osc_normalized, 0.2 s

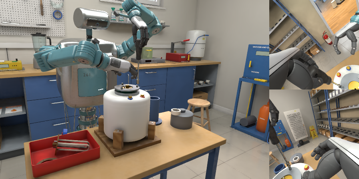R 596 -4 1091, -58 58 -57, 71 71 0, 46, tips 15 16 124, 21 77 126, 4 77 125. L 510 115 1218, -1 0 -100, -99 -11 1, 23, tips 15 -27 124, 21 -66 125, 4 -64 125. Base. Camera 1330 -410 1243, -82 51 -26, 52 85 3

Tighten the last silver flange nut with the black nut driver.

[0.000, 0.000, 0.000, 0.000, 0.000, 0.000, 0.04, 0.000, 0.000, 0.000, 0.000, 0.000, 0.000, 0.000, 0.000, 0.000, 0.002, 0.005, -0.011, 0.000, 0.000, 0.000, 0.83, 0.000, 0.000, 0.000, 0.000, 0.000, 0.000, 0.000, 0.000, 0.000, 0.000, 0.000, 0.000]
